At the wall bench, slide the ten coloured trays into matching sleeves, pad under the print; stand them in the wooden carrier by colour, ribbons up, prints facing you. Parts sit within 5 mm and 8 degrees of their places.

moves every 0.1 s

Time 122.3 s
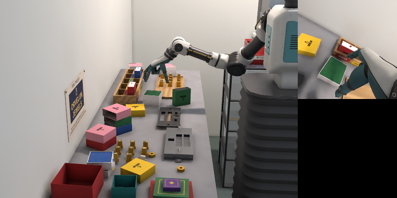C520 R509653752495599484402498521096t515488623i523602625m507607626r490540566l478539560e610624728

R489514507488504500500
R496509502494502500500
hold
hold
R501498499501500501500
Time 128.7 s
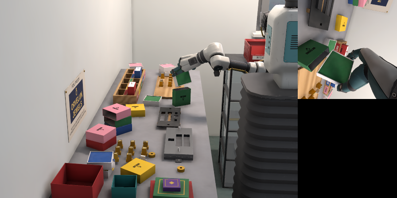C520 R542638743466550579412513454080t514500625i524595626m507595625r490543556l478542551e653630724

R499505499501500501500
R499507499t501513501m499493500
R500508499
R500507498
R499504499
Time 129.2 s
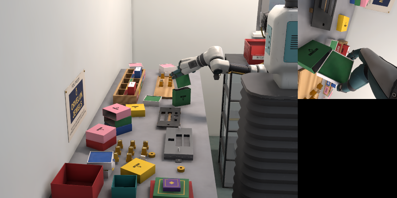C520 R542642743466550580412513454081t515500625i524595626m506595625r490543556l478542551e654632720

R497502500
R495500502
R494500502
R495499500502500501500
R497500498504500502500
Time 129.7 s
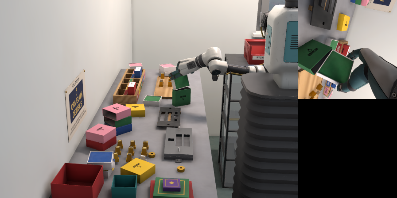C520 R540643744465549580412513454081t515500625i524595626m506595625r490543556l478542551e653633719

R500501496507500504500
R501502494509500506500
R502503493510500507500
R502504493510501507500
R503505495508501507500
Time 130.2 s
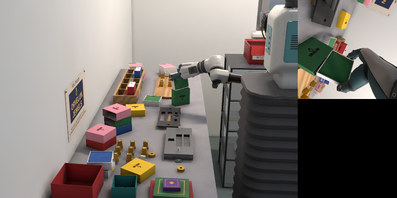C520 R540644742462532587410511457081t515500625i524595626m506595625r490543556l478542551e656639707

R503508495506500507500
R505509496504500508500
R507511496502500508500
R507510496500500506500
R505509497499499504500
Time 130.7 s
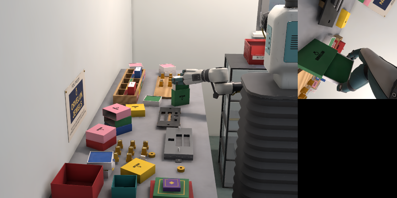C520 R543649740459522588409501458081t515500625i524595626m506595625r490543556l478542551e663637706

R503505498
hold
Ri499493501m500493500
hold
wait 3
R498499499
